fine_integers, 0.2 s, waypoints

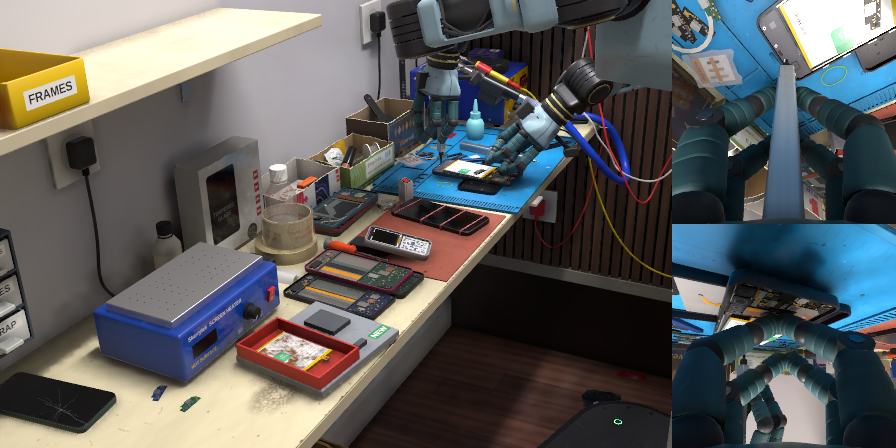R 378 -23 41, 54 47 -70, -66 75 0, 0, tips 17 -8 128, 19 1 126, -19 6 130, -19 -4 129. L 503 24 88, 8 15 -98, -94 34 -3, 7, tips 19 13 131, 19 -10 131, -19 -2 128, -19 8 131. Base. Camera -528 1255 645, 66 -62 -42, -70 -71 -5
37818,-2277,4057,-8406,22232,3456,0,1704,-846,12825,1857,92,12628,-1857,591,12984,-1857,-427,12883,50274,2377,8755,-17157,24394,1163,695,1880,1296,13088,1857,-1020,13085,-1857,-154,12807,-1857,801,13117,0,0,0

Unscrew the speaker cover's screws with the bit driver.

37972,-2398,3074,-8387,22304,3473,21,1887,171,12394,1857,-1226,11920,-1857,-1398,11779,-1857,1411,11789,51213,1980,8505,-11166,27498,735,0,1881,-228,12458,2057,1480,11686,-1857,1500,11823,-1857,-1515,11814,-10,-5,0
